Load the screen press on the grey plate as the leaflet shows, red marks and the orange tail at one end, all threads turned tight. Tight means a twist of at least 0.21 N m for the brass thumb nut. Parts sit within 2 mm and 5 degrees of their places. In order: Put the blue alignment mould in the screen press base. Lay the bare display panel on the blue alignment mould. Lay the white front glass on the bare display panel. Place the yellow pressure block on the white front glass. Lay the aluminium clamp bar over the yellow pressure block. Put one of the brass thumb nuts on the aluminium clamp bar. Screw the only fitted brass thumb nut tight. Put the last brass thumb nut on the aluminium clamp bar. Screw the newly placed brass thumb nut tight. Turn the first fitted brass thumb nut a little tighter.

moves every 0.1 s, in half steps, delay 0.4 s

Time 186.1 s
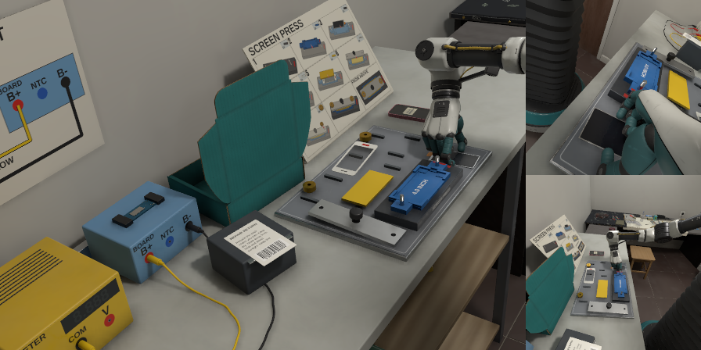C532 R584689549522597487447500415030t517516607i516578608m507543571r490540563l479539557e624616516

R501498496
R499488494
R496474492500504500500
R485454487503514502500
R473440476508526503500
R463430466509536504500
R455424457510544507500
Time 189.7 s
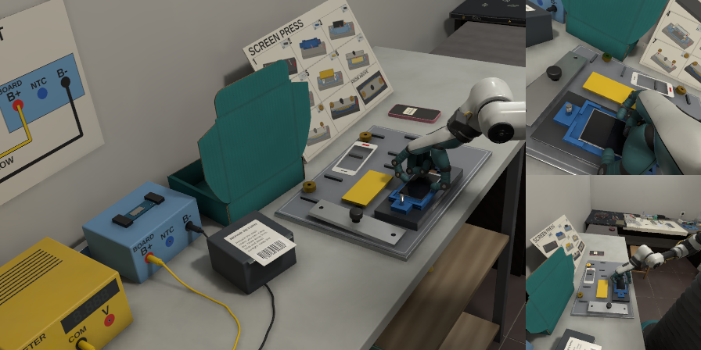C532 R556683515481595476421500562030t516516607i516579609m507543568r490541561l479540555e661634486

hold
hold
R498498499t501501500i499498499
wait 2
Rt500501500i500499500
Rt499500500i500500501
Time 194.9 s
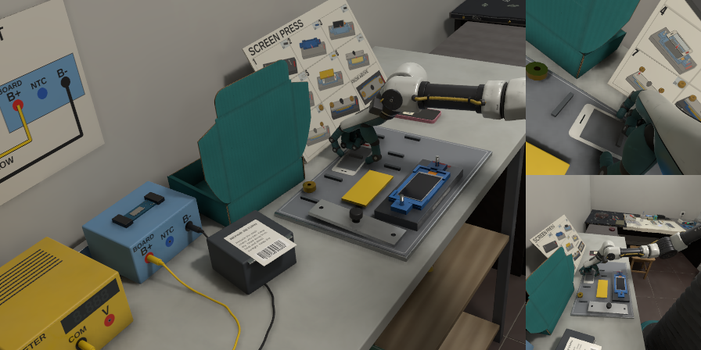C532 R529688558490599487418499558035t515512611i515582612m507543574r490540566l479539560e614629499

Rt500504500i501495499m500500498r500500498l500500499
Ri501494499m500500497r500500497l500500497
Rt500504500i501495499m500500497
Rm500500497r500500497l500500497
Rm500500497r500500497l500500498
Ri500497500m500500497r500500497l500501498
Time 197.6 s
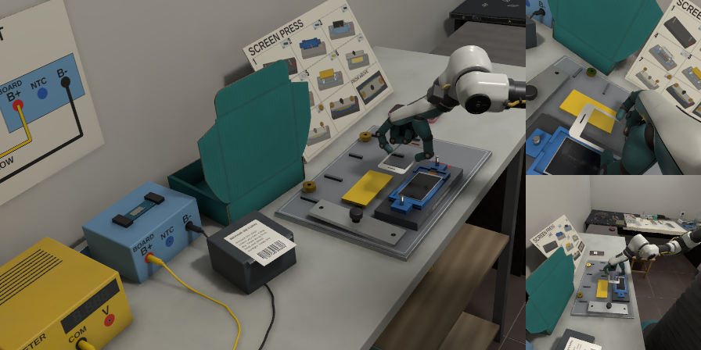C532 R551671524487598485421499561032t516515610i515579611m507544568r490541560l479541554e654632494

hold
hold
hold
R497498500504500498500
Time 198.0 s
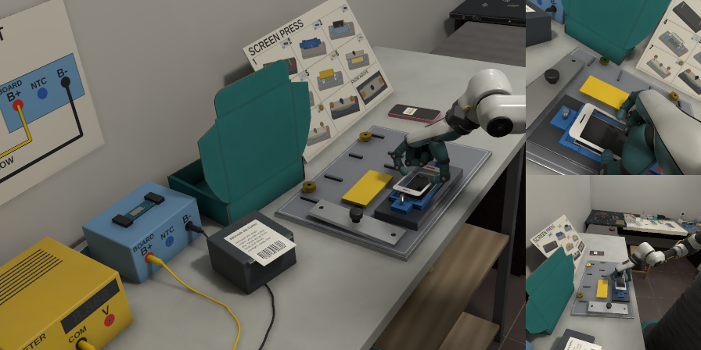C532 R556679516484597480421499561032t516515610i515579611m507544568r490541560l479541554e661634486

R497500500508498493500
R496506499509498491500
R496510499508500493500
R498512499505500496500
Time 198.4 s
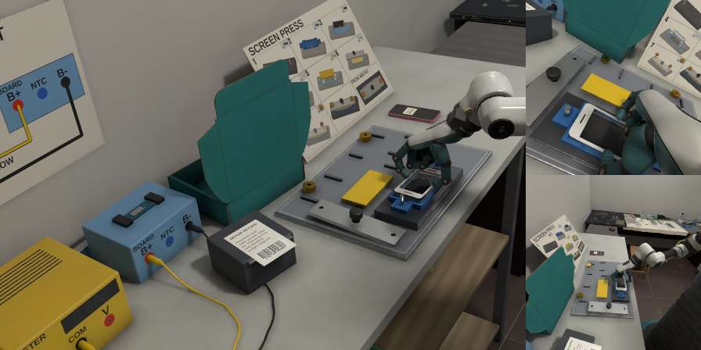C532 R556680516484597480421499561032t516515610i515579611m507544568r490541560l479541554e661634486

R498508499
hold
hold
hold
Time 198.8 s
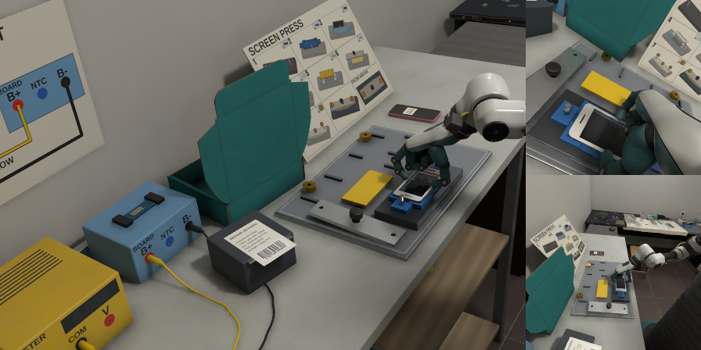C532 R556681517488598485421500561032t516515610i515579611m507544568r490541560l479541554e657637482

R498500499t500501500i500499500
Rt499500500i500501500
Rt500498504i500502504
hold
Rt499498503
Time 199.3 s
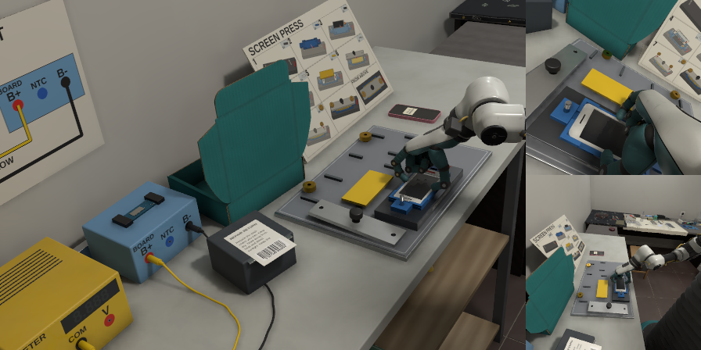C532 R556682517488598485421500561032t516514610i515579611m507544568r490541560l479541554e657637482

Rt500498501
R501502498t500497502
R501498498t499497502
R501484498504500498500
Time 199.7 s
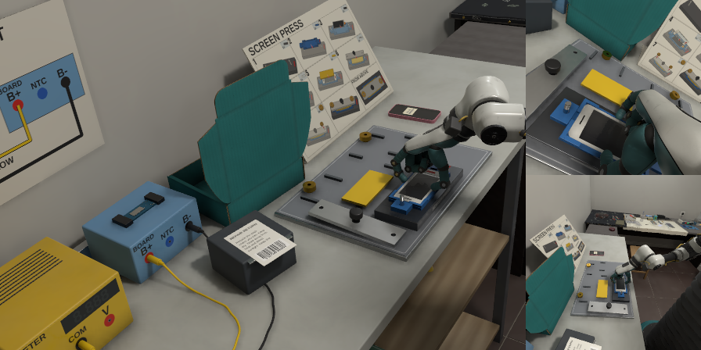C532 R556682517488598485420499561033t516514613i515581615m507544568r490541560l479541554e657637482

R503466500506500495500t499496501
R500452500510500493500t500498500i500501500m500500501r500500501l500500501
R498452499515500489500m500499504r500500502l500499502
R497464498514500488500t500500499i500502500m500499505l500499504
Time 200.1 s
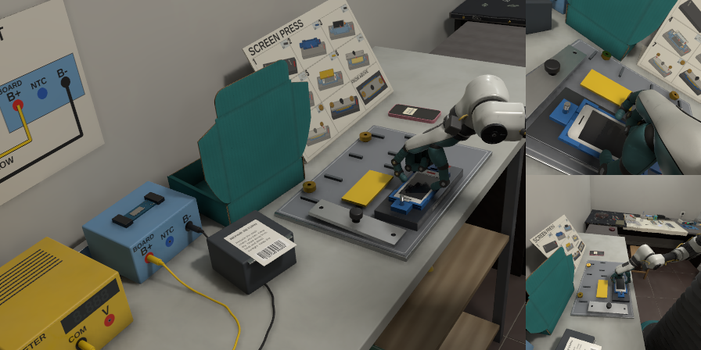C532 R556681517489598485420500561034t516513614i515581615m507544568r490541560l479541554e657637483

Rr500500502l500498503
R497492498502500497500m500500503r500500502l500499503
Rr500500502
Rr500500502
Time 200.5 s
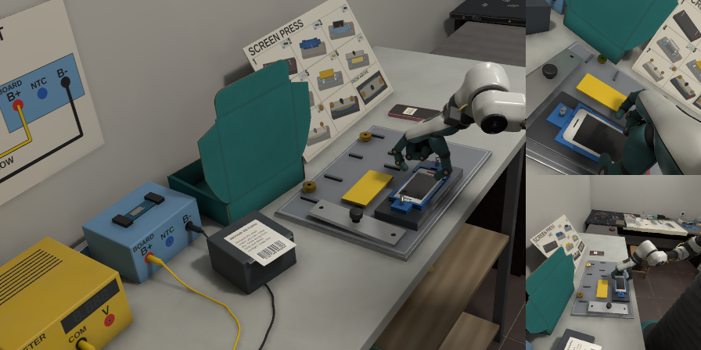C532 R557674517493599492420499561037t515511614i515581615m507544569r490541561l479540555e656637483

hold
Rt500498502i500504503m499500504
Rt501492507i502511508m499505522
Rt500484510i504518509m498527543
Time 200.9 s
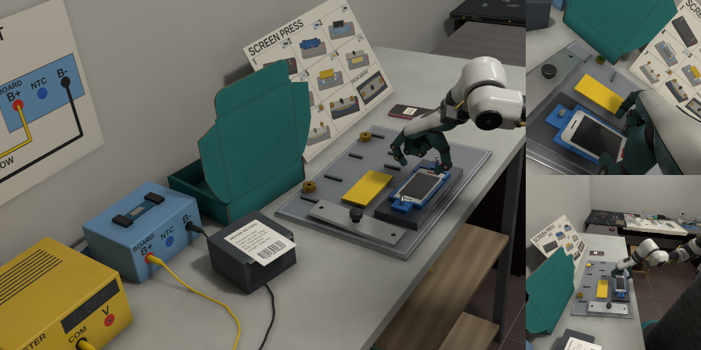C532 R557672517497600495421500561037t515511614i515583615m507543574r490541564l478539559e653638481

Rt498482507i507516506m499552545r500499501
Rt499486502i506507502m498554527
Rt502494500i504503500m503534508
Rt501497500i502502500m502517500
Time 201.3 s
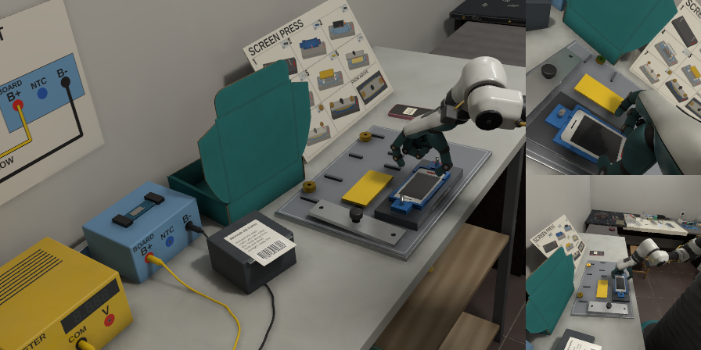C532 R557672517497600495421500561047t516506618i516591621m506545588r490541565l478539559e653639481

Rt500498500
Ri501501500
hold
R490494500t500513502i500486501m500489500
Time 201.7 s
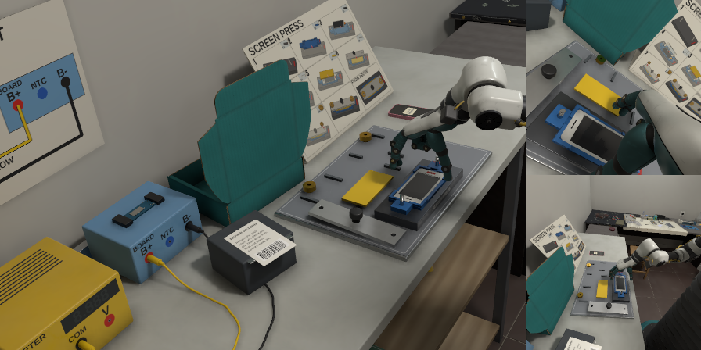C532 R557672517497600495421500561096t516489623i523604625m505600626r490540566l478539559e653639481

R474490506503500500500i500489501
R444486516504500498500t500514501i500488500m500489500
R415490525506500495500i500497500m500490500
R402500530506498495500i500496500m500495500
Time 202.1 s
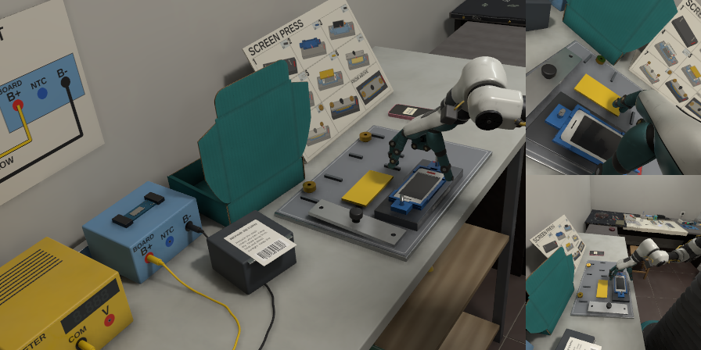C532 R557672517497600495421500561096t515488623i524605625m506605625r490540566l478539559e653638481

R407516529505498496500i500496500m500495500
R429526523t500501498
R452528515503500500500t500499500i500497500m500495500
R475520507t501514500i499490500m500491499r500501498l501501498
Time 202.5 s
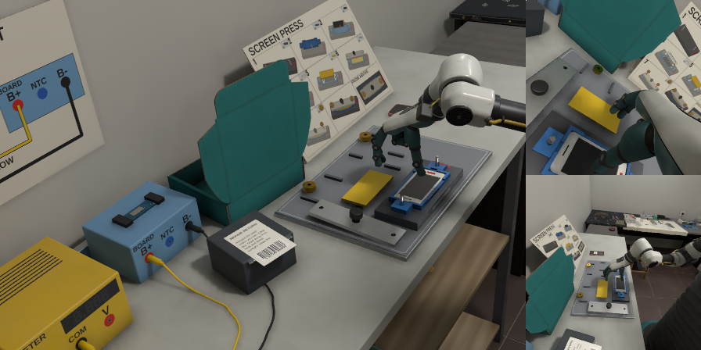C532 R542671522499600498420500560070t515505626i524591626m506589626r490540566l478539559e634642478

R492508501t500505500i500498500m500498499r500500499l501500500
Rt501516499i500494500m500495499r500500498l501500498
Rt499494500i500505500m500505501r500500501l500500501
Ri500504500l500500501
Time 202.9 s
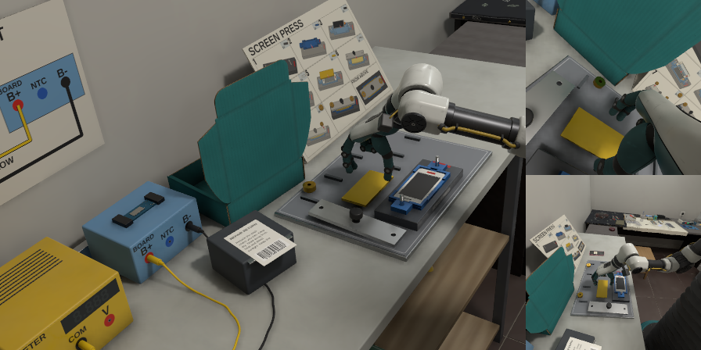C532 R532676526500600500420501560066t515505625i524587626m506586626r490540566l478539559e623642477

hold
Rm500502500
R501504498
R501518498502500501500
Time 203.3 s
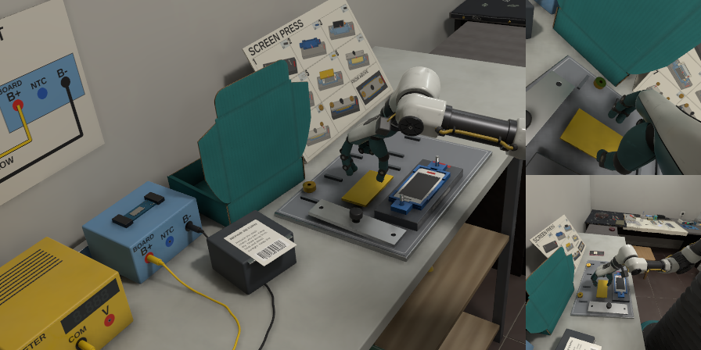C532 R531677526500600500420500560055t515513625i523584626m506583625r490540565l479539558e622642476

R502530497
R502534497
R501530498
R500520497
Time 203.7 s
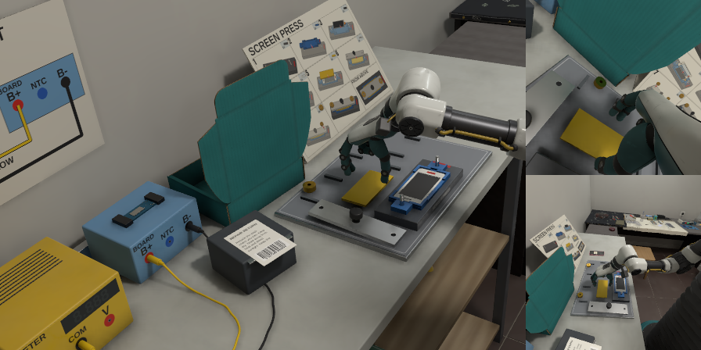C532 R531677526500600500420500560065t514507625i523586626m506587626r490540566l479539559e622642476

R500510497
hold
hold
hold
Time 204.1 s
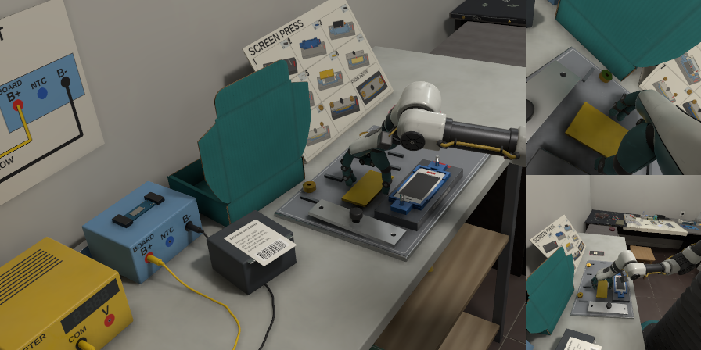C532 R532684526500600501420499560065t515507625i523586626m506587626r490541566l479539559e622642475

hold
hold
R501496498
hold
R501496498
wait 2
Rt500509500i500490500m500495500
hold
Rt500509500i500496500m500495500
Rt501496500m500495500
Rt501498499i500498499m500499499
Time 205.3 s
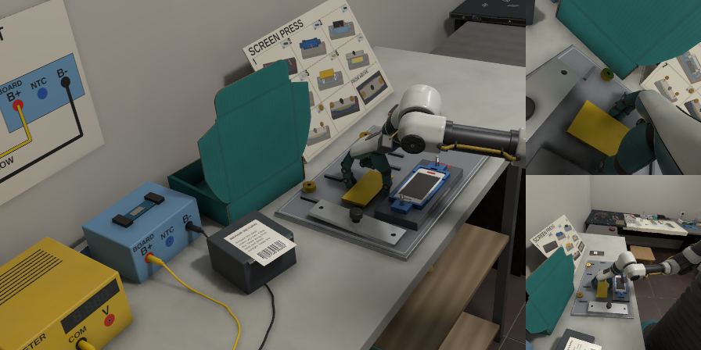C532 R532685526499600501420499560065t515507625i523586626m506587626r490541566l479539559e623642474

Rt501503499i500495499m500497499r500500499l500500499
Rt500509499i500495499m500497499r500500497l501500497
hold
R501494498t500509500i499494500m500495500r500500497
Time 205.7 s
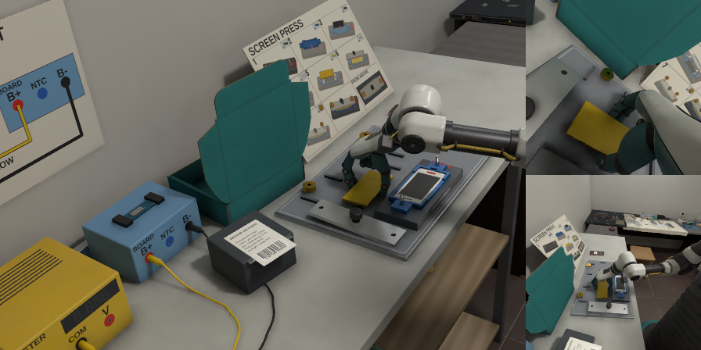C532 R532685526499600501420499560055t514512625i524581626m506582626r490541566l479539559e623642474

R501492498t501509500r500500497l500500498
R501484498l500500498
R502472497m500496499r500500497l500500498
R510454493r500500497l501501498
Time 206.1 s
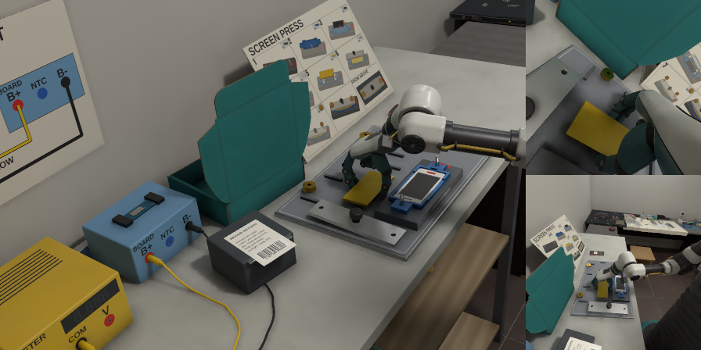C532 R532685526499600501420499560054t515511624i524579625m506580625r490540563l479539557e623642474

R523436489
R546432481500502500500r500501497l500501498
R569442474
R588470468
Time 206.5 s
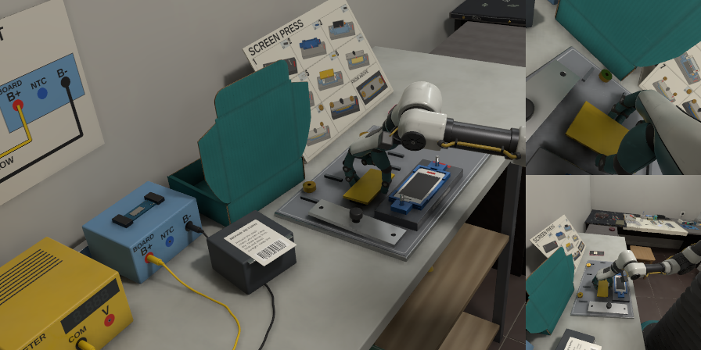C532 R532682526499600501420499560053t515510625i523578625m506579625r490540560l479539554e623642475

R590500464498500499500r499501499l500501499
R580522469
R557530477
R529524487r500502499
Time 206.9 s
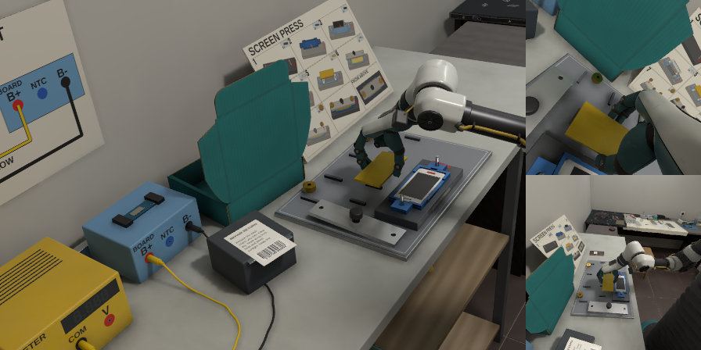C532 R540671523499600501421499561053t515510625i523578625m506579625r490541557l479540552e631643476

R509512494
R500502497
hold
hold
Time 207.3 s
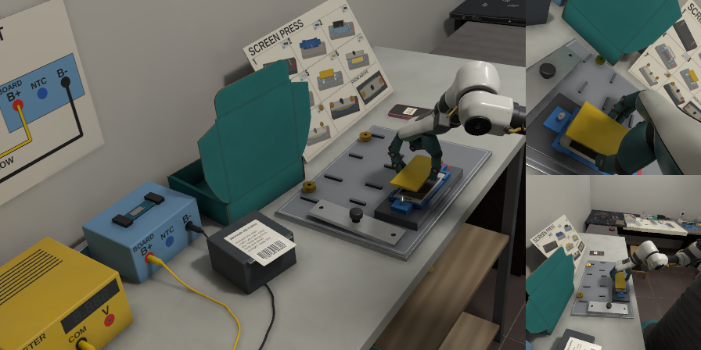C532 R556674517499600501421499561053t515510625i523578625m506579625r490542556l478541551e649641475

hold
hold
R497502500501502498500
R494508501
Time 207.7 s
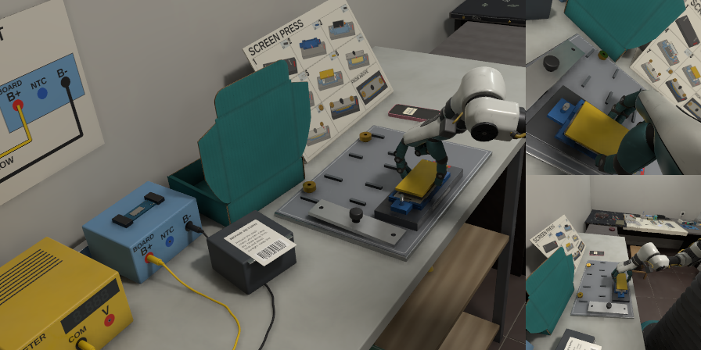C532 R557676517500600500421499561053t515510625i523578625m506579625r490543556l478541551e651641475

R494512501
R497514500
R498512499
R498508499
hold
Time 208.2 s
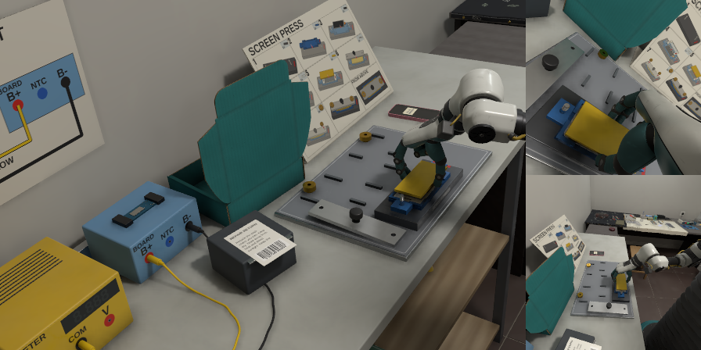C532 R557677517500600501421500561053t515510625i523578625m506579625r490543556l478541551e650641474

hold
Rt500507500i500497500m500498500
Rt500502500i500499500m500499500
Rt500499500i500501500m500501500
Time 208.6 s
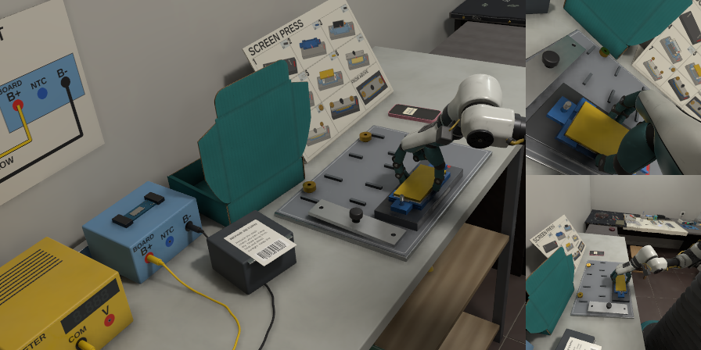C532 R556679517500600501421499561053t515510625i523578625m506579625r490543556l478541551e650642473

Rt500497500i500503500m500503500
Rt500495500i500506500m500506500
Rt500495500i500508500m500510500r500498504l500499502
Rt500499500m500510500r500499503l500498505
Rm500505500r500498507l500499504
Rm500500501r500499504
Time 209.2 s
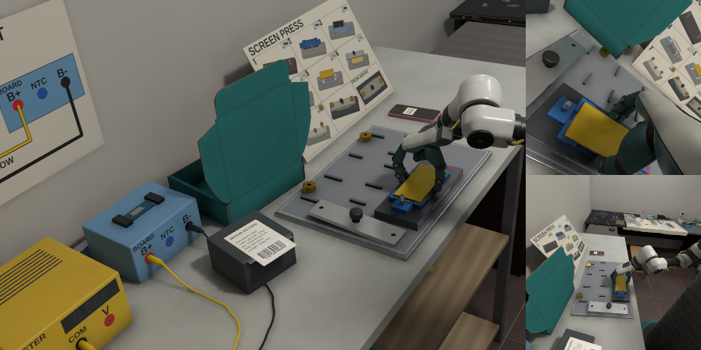C532 R556679517500600501421499561057t515508625i523580625m506580625r490543556l478541551e650642473

R500494497m500498500r500500504l501500502
R500488497r500500502
R500478497r500500502l500500502
R498468499r500500502l500500502
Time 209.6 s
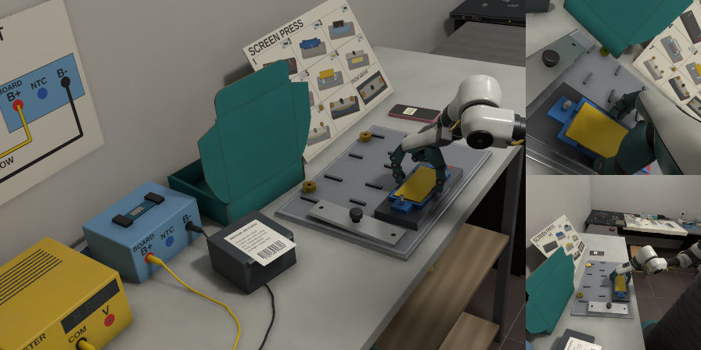C532 R556679517500600501421500561068t515505625i524587625m506589625r490541561l478540555e650642473

R498464499r500500502
R498468499r500499501
R498480499r500499501
Rl501499501
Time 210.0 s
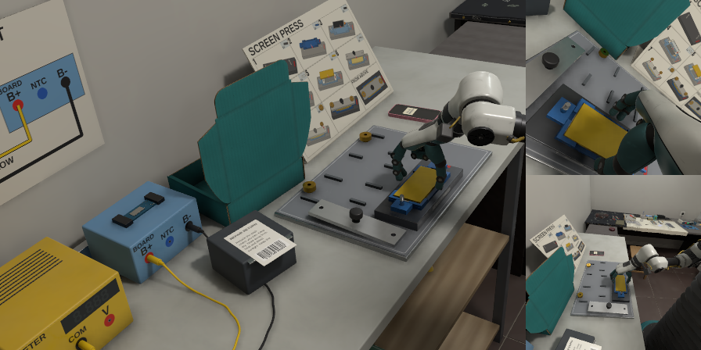C532 R556677517500600501421500561066t515506625i524587625m506587625r490541564l478540558e650642474

hold
hold
hold
hold
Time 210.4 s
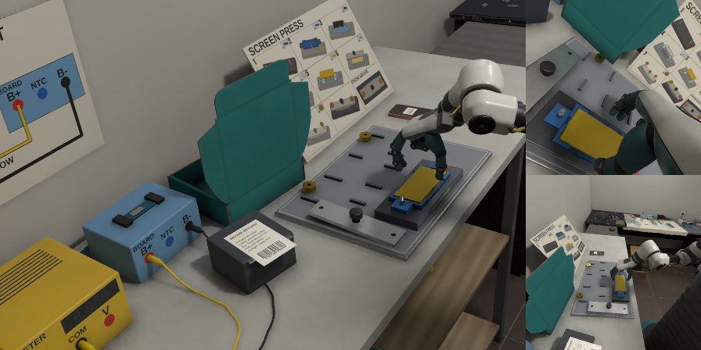C532 R556672517500600501421500561066t515506625i524587625m506587625r490540566l478540559e649641476

R497498498
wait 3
R485492489500484500500t500510500i500488500m500488500
R471486482500462500500
R451486472500438500500t500510500i500489500m500488500
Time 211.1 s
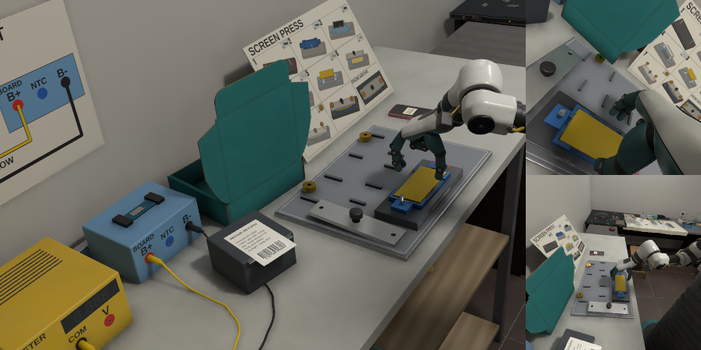C532 R556672517500600501421500561066t515506625i524587625m506587625r490540566l479539560e649641476

R439492465502420501500t500509500i500495500m500495500
R428494460500410503500t500503500i500497500m500497500
R429496458500408503500t500503500i500498500
R429496458503408502500t500502499i500497500m500498500
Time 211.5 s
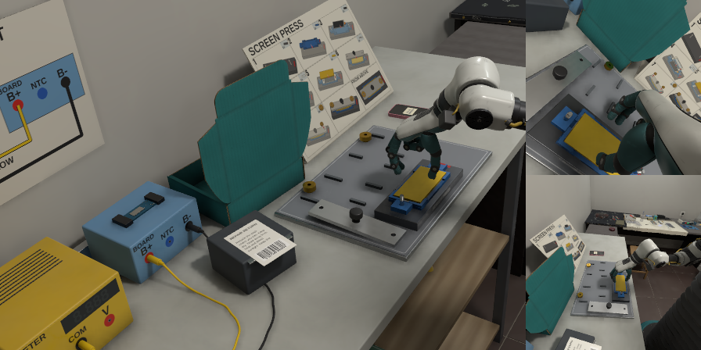C532 R551671514500600501409500542046t515515625i524576625m506576625r490540566l479539560e647641479

R429498458503408502500t501510498i500495499m500495499r500500498l500501498
R429498458505408504500t500501500i501500500m501500500r500500499l500501500
R432498458505410504500i500502500m500501500r499500500
R444500464503426502500r500500501l500500501
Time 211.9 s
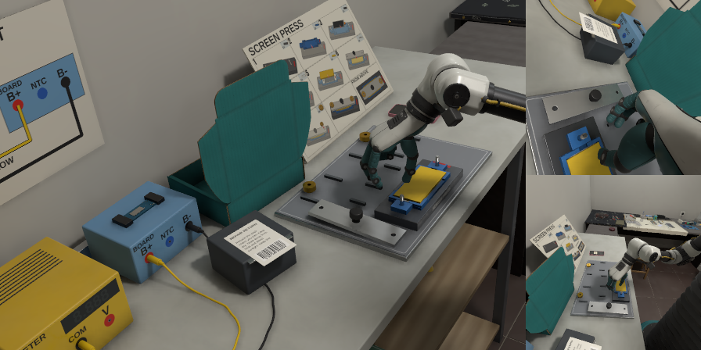C532 R538670507499600502402499482037t515520625i524572626m506572625r490540566l479539560e634640484

R458500472503444502500
R481502486503470500500
R495498494
hold
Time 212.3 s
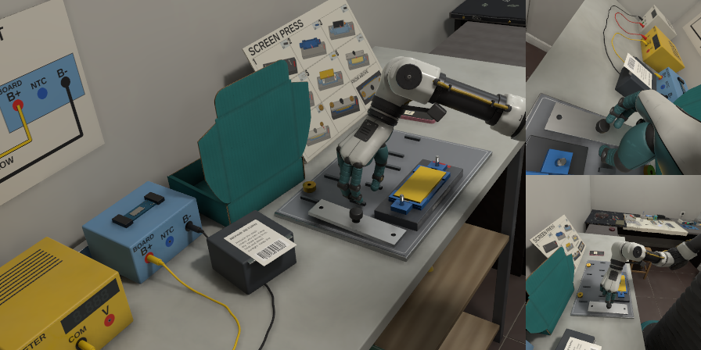C532 R526671500496600503425499434035t515522624i524572625m506572625r490540566l479540559e617638484

R502496497
hold
R502504497
R505516496502498501500
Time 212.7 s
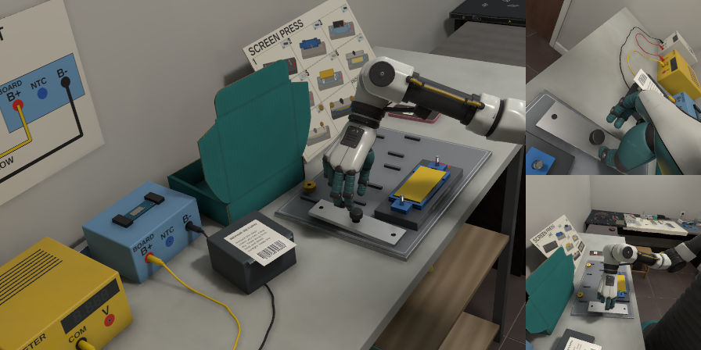C532 R522671498495600503438500421036t515521625i524572625m506572625r490540566l479540559e606636482

R506528495
R505534496
R502530497
R501520498
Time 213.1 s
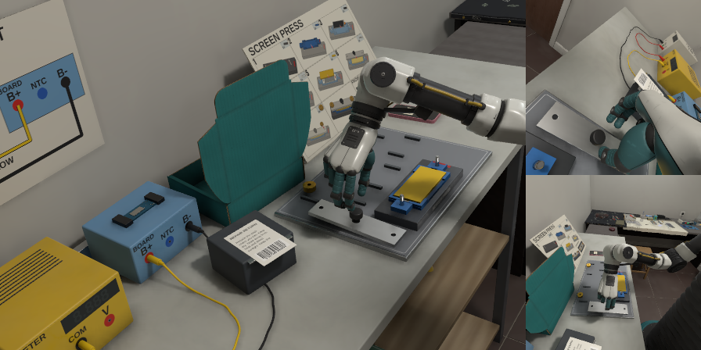C532 R522672497495600503438500421036t515521625i524572625m506572625r490540566l479540559e606636482

R500508497
R501502498
hold
hold
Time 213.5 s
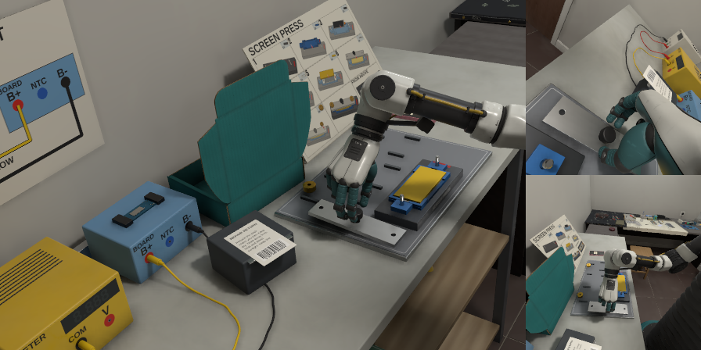C532 R523679497495600504439500421036t515521625i524572625m506572625r490540566l479540559e607637480

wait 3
R502494497
hold
R502496497
hold
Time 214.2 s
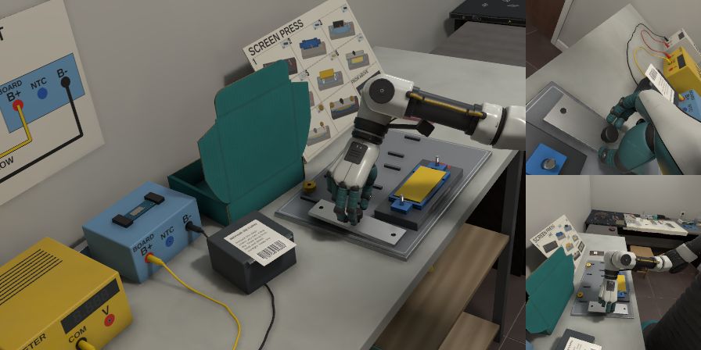C532 R523680497495600504439500421036t515521625i524572625m506572625r490540566l479540559e607637480

hold
Rt500513500i500488500m500489500
hold
Rt500509500i500491500m500492500
Rt501504498i500500499m500500499r500500499
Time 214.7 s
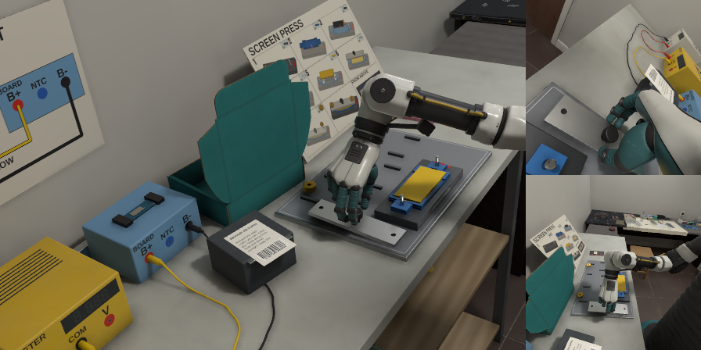C532 R523680497495600504439500421036t515521625i524572625m506572625r490540566l479540559e608637480

Rt501511496i499499498m500497498r500500497l500500498
Rt502517494i499495498m500494497
R501494498t501515495i499494498m500493497r500500497l501500497
R501490498t501515495i499491498m500491496r500500497
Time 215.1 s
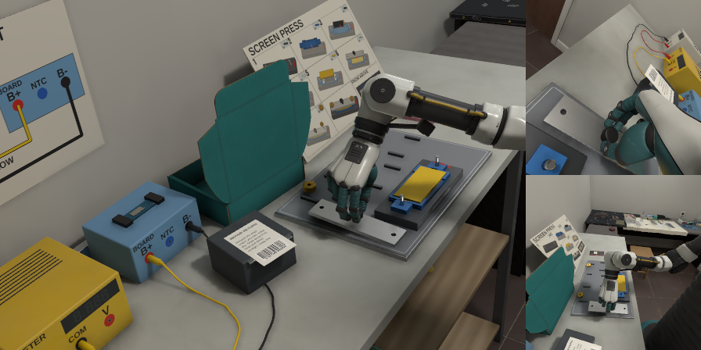C532 R523679497495600504439500421019t515529625i524563626m506564626r490540566l479540559e608637480

R501482498m500490496r500500497l501501498
R504472498500504500500r500500497l500500498
R514456505497516500500r500500497l500500498
R531440515496536499500t501517494l500500498
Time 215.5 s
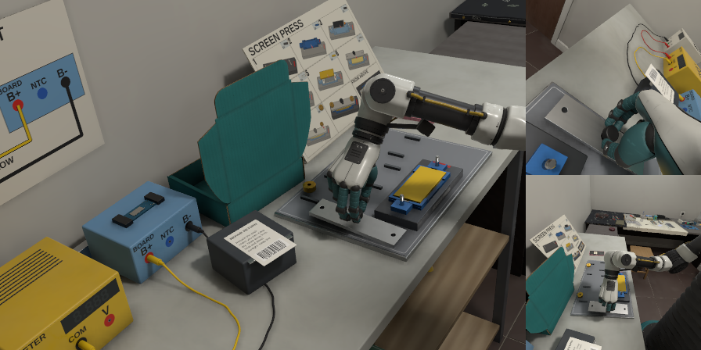C532 R523680497495600504439500421017t515532624i524564625m506566625r490540563l479540557e608637480

R546432526496556499500r500501498l500501498
R557440527496568499500m499490496r500501498l500501498
R560458529494578498500l500501498
R564478532494584498500
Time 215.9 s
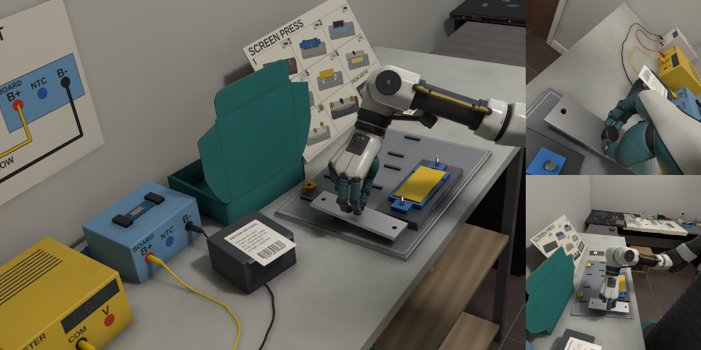C532 R524674498495600503434499425017t515532624i524563625m507565625r490540559l479540554e609637481

R565492533494588498500r499501499l500501499
R568496535497590498500
R568496535498590499500
R568498535498590499500t501516495r500502499
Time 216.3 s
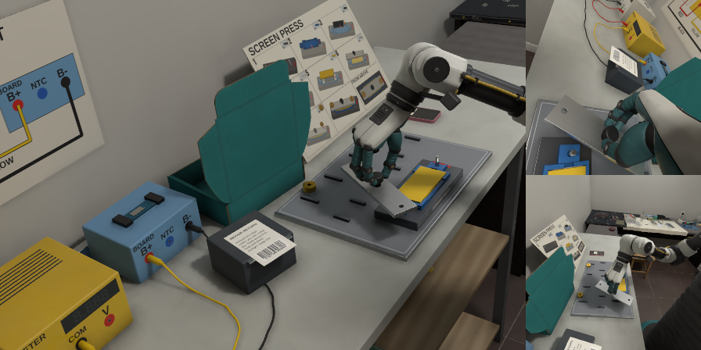C532 R536664504497600502406498465017t515532624i524563625m506565625r491541557l478541552e627638488

R559500531498580499500
R547502527500564497500
R530502517500542497500
R512502507501520498500
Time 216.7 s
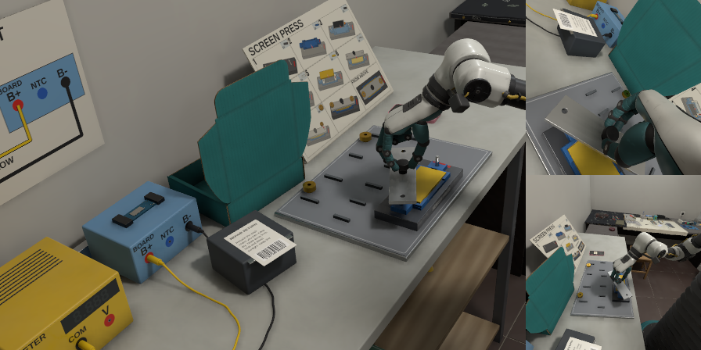C532 R549664511498600500403498525017t515532624i524563625m506565625r490542556l478542551e645638486

hold
hold
hold
hold
